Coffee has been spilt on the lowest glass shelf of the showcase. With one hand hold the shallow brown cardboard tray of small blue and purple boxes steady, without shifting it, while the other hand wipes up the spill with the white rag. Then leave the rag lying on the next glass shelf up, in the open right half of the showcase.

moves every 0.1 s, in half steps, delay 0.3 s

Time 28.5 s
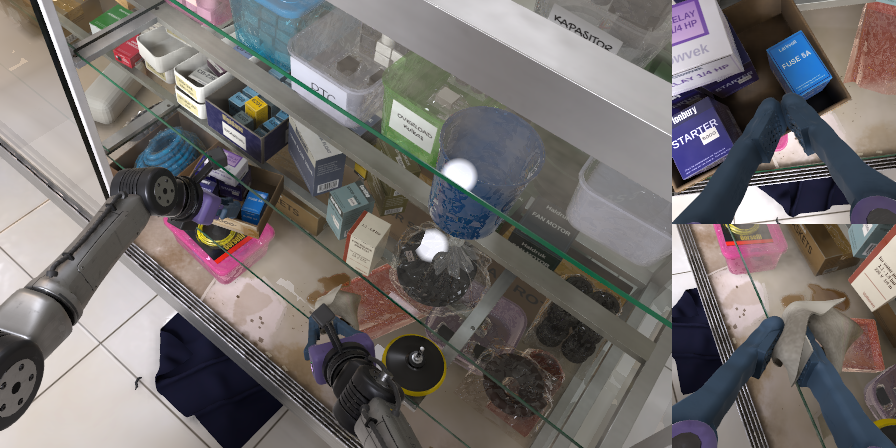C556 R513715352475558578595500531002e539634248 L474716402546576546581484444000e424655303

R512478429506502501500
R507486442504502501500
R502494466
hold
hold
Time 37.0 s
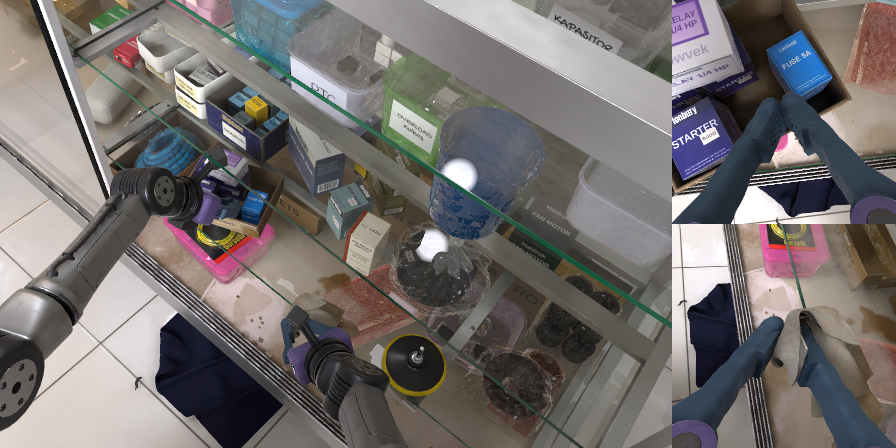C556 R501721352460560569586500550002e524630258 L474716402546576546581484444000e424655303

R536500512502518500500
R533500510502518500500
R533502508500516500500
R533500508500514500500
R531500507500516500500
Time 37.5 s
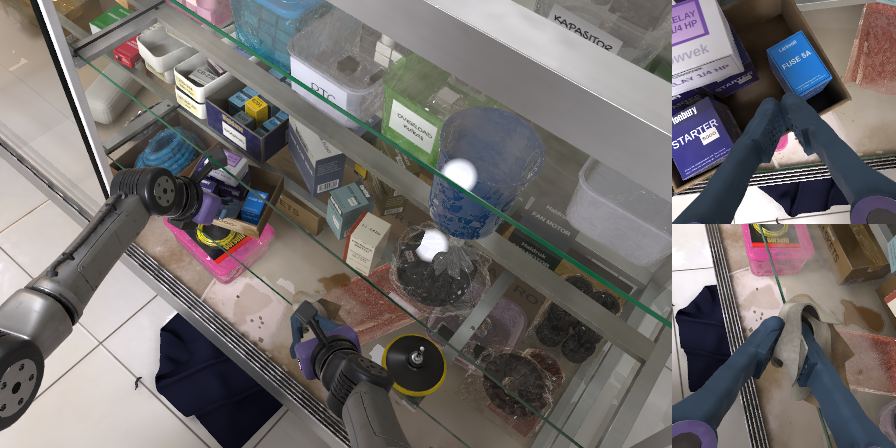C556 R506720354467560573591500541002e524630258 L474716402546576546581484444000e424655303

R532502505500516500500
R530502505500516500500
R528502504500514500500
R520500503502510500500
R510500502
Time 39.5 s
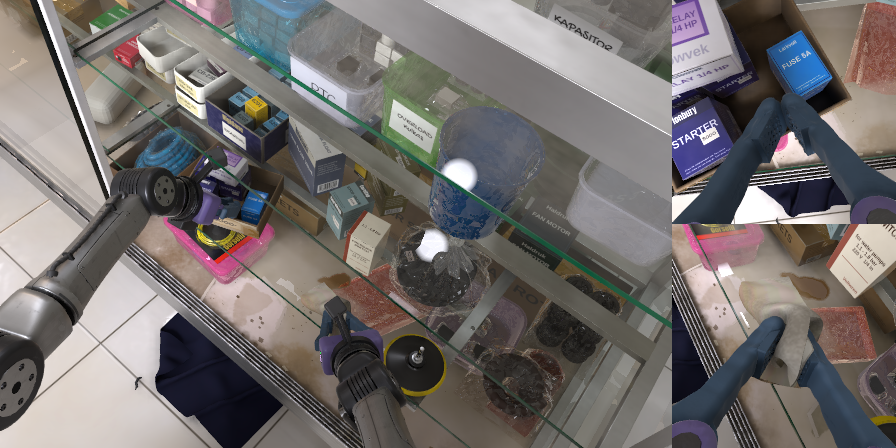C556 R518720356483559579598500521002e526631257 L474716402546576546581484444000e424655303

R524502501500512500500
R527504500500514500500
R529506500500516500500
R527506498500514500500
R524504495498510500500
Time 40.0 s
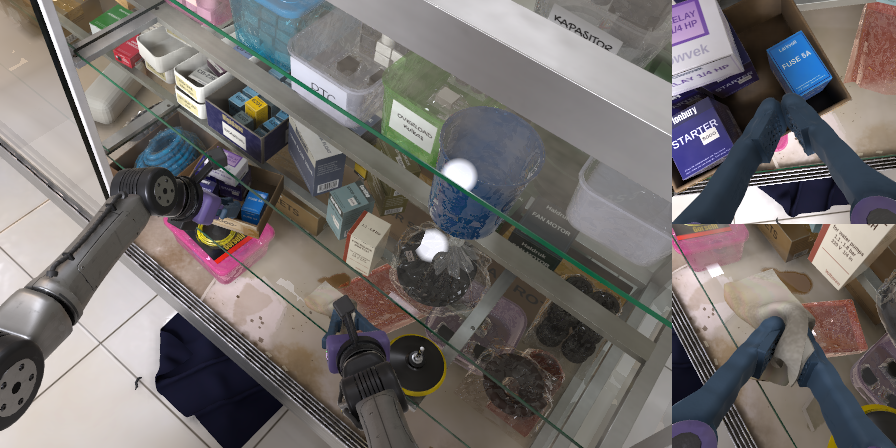C556 R523720357489559580599500514002e527631256 L474716402546576546581484444000e424655303

R522504495498508500500
R515502497500506500500
R509502498
hold
hold
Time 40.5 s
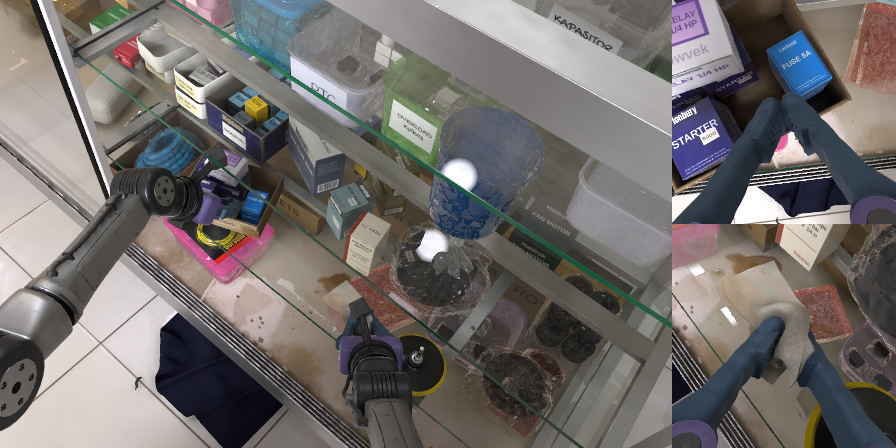C556 R530722356497560580600500503002e528632254 L474716402546576546581484444000e424655303

hold
L500500500
hold
hold
L500502500
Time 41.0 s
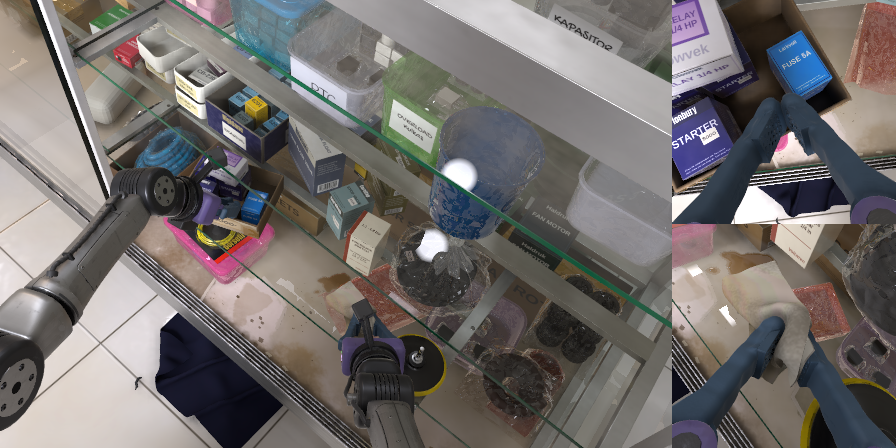C556 R530722356498560580600500503002e529633254 L474716402546576546581484444000e424655303

hold
hold
R502494500
R502482502502496500500
R502468509506496499500e547490490
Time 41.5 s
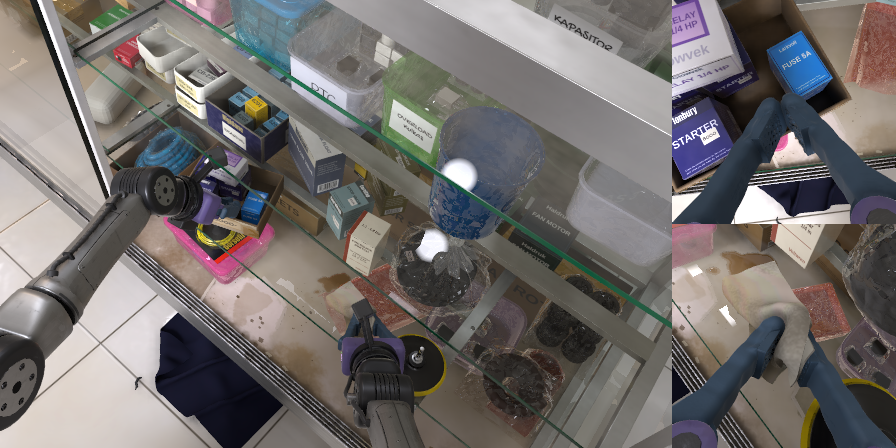C556 R530722356498560580600500503002e529633254 L474716402546576545581484444000e424655303

R502456517508496500500e547486492
R499458522508500500500e525480506
R495464530506504499500e496482516
R490474533504510501500
R492482535502516500500
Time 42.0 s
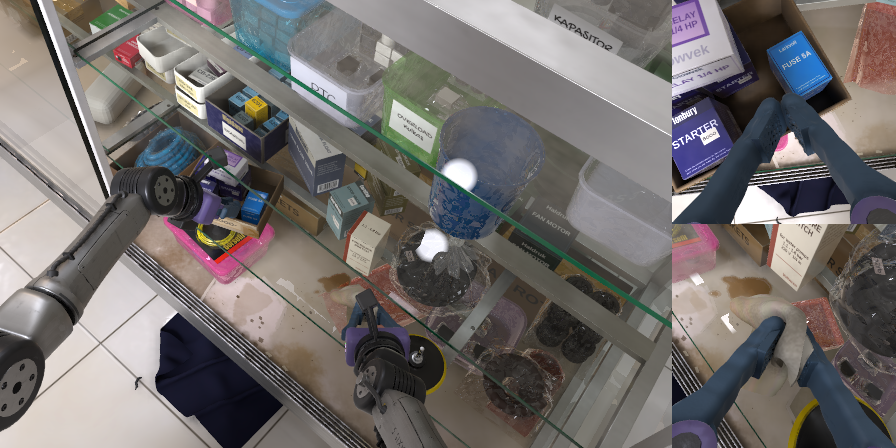C556 R531714358496556583600500505002e537630253 L474716402546576545581484444000e424655303

R491490531502516498500
R491494522502514498500
R493498511500510500500
hold
R500502502
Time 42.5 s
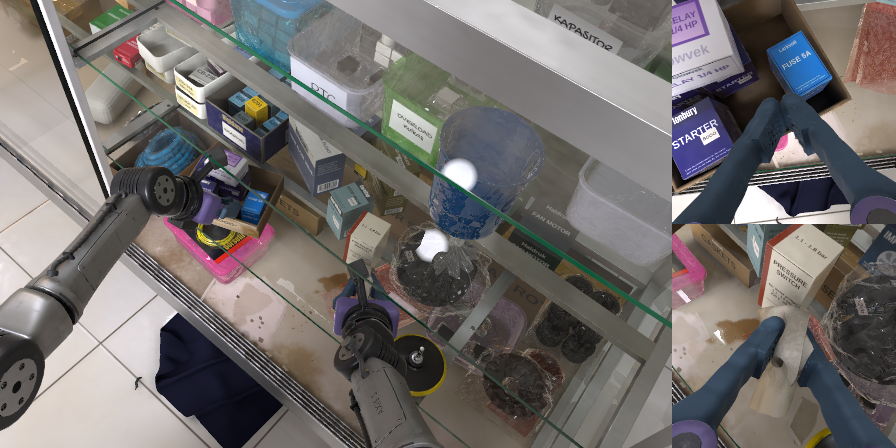C556 R528708367505553585600500494002e529627258 L474716402546576545581484444000e424655303

hold
hold
hold
hold
hold
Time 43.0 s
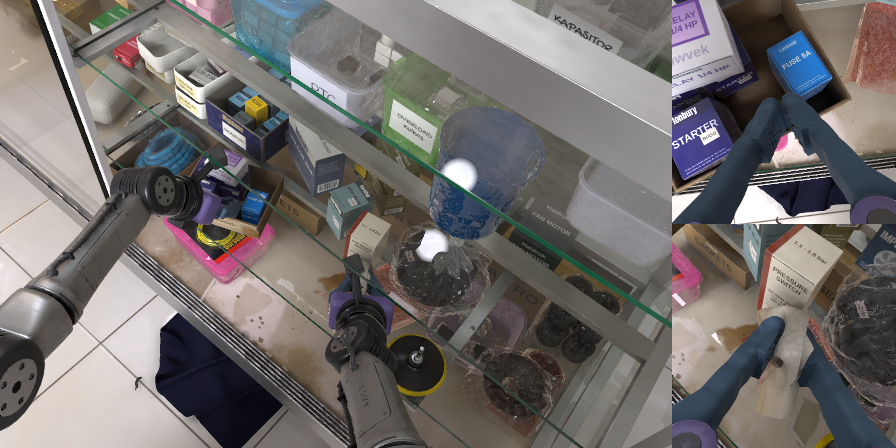C556 R528708368507553584600500491002e524628259 L474716402546576545581484444000e424655303

R500500500
hold
hold
hold
Re499492506
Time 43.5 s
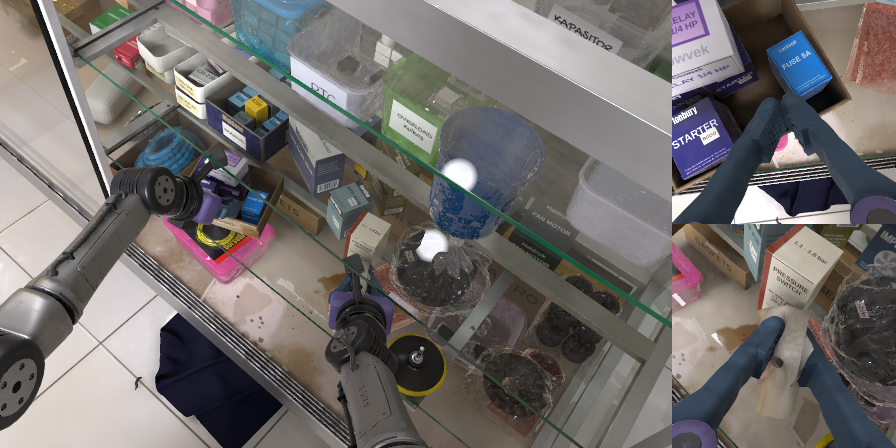C556 R528708368507553584600500491002e524628259 L474716402546576545581484444000e424655303

hold
R500500500
R501506496
R502510492500502500500
R501516488498502500500
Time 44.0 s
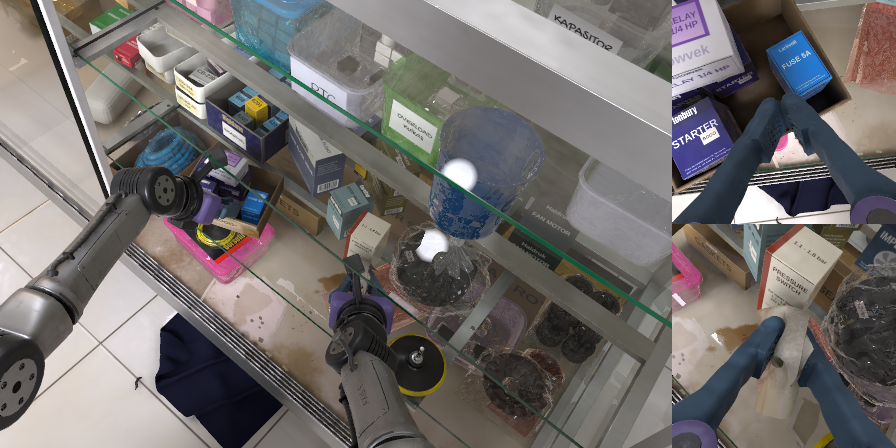C556 R528708368507553584600500491002e524627260 L474716402546576545581484444000e424655303

R501520486496502499500
R502520484496502501500
R501518486
R501516488498500500500
R498514489498500500500
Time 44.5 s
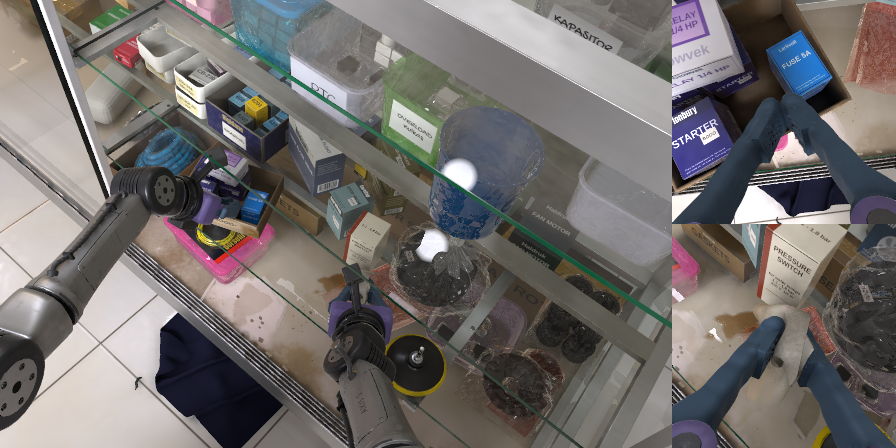C556 R528712365509555583599500490002e524628259 L474716402546576545581484444000e424655303

R494512490498496502500
R487510493498494500500
R484506498498492500500
R479502501500492500500
R481500502500490500500
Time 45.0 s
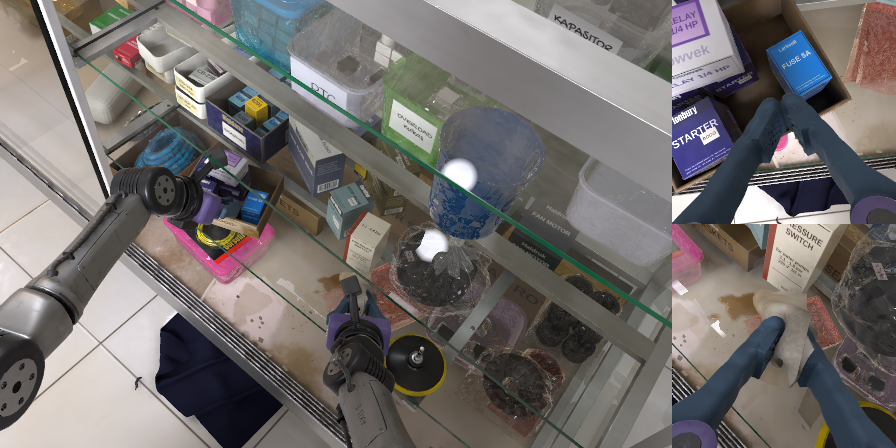C556 R527716362507556582600500492002e525630258 L474716402546576545581484444000e424655303

R479500501500490500500
R479498501500488500500
R477500501500486502500
R478500497500484500500
R477502495500484500500
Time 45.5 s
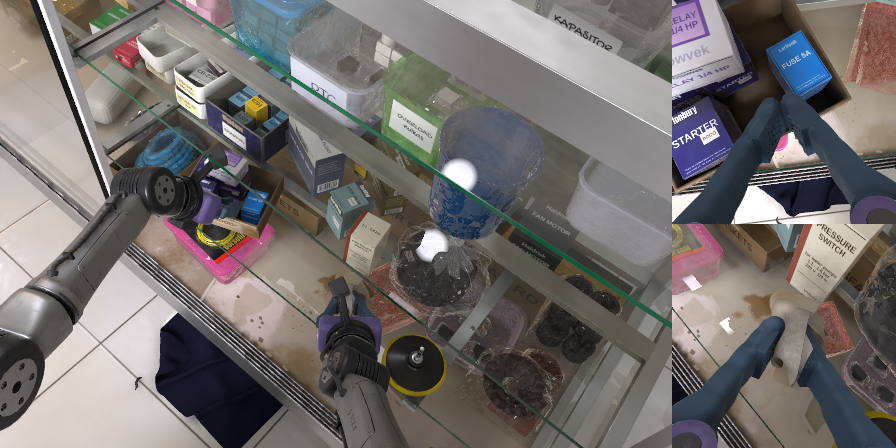C556 R522716362500557582600500500002e524630257 L474716402546576545581484444000e424655303

R477504495500482500500
R475506492498480500500
R476506490498480502500
R476506488498480502500e502498500
R473506485498480500500e504500499
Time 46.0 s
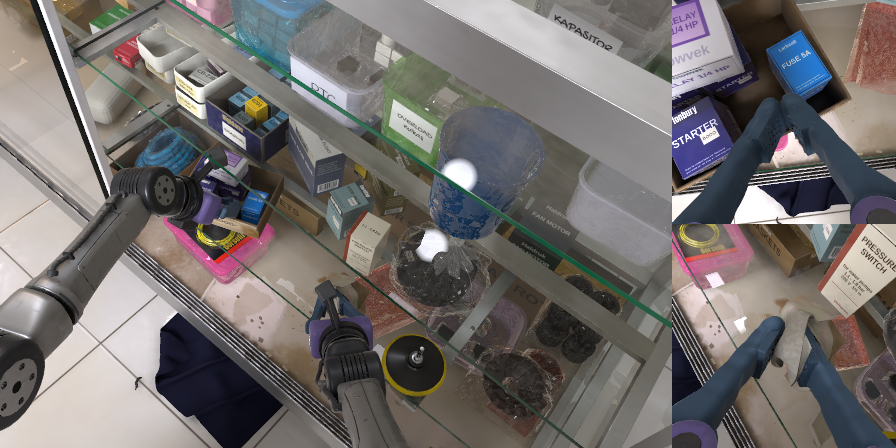C556 R515717361487557581599499516002e524630258 L474716402546576545581484444000e424655303

R475506484498480500500e502498500
R478504489498482500500e500498502
R485504493498488500500e500500502
R491502496
R497500497500498500500
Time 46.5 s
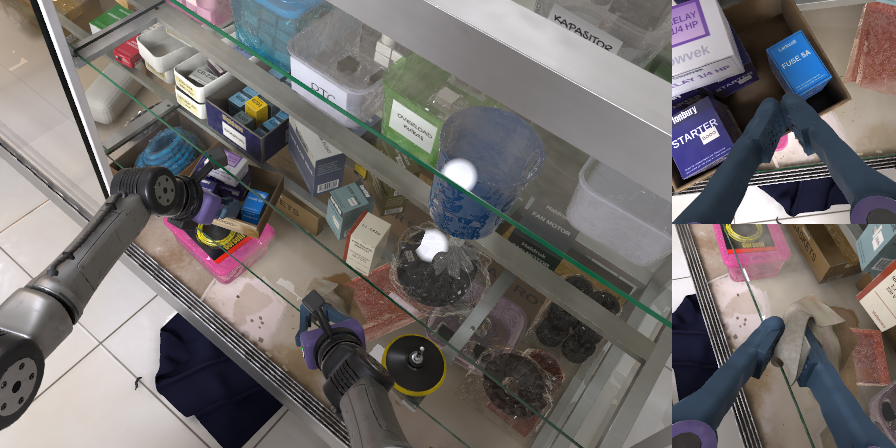C556 R509718357473558576594499534002e524629258 L474716402546576545581484444000e424655303

hold
hold
R500500500496504507500
R498500498495508513500
R498502498492512519500
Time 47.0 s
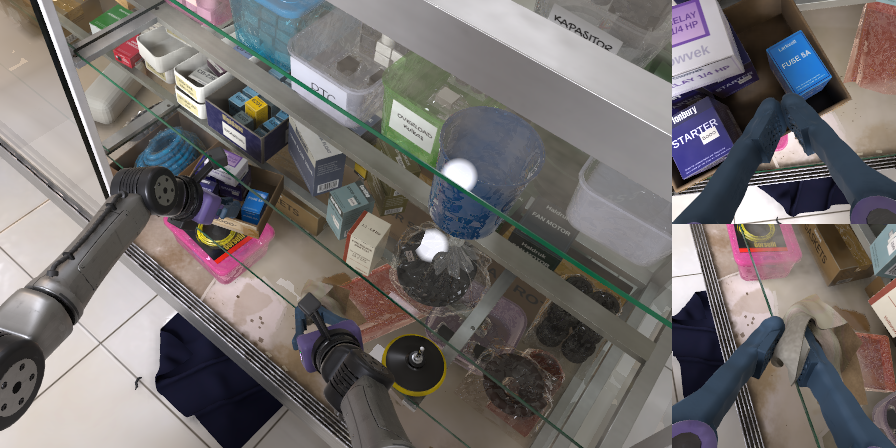C556 R507718356470559575593500538002e524629259 L474716402546576545581484444000e424655303

R499502496488516524500
R497502495488518524500e511502496
R499502496488518524500
R497504493490518526500
R501502496490518524500
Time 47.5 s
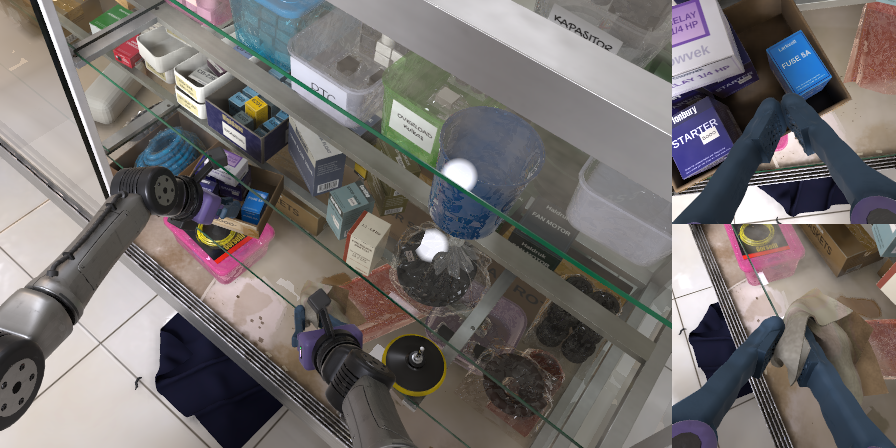C556 R507719356468559574595517527002e524629259 L474716402546576545581484444000e424655303

R501502496488518524500e507504495
R499502496488518524500
R499504496488520526500
R498502498488518524500
R500502498488518524500e503504497
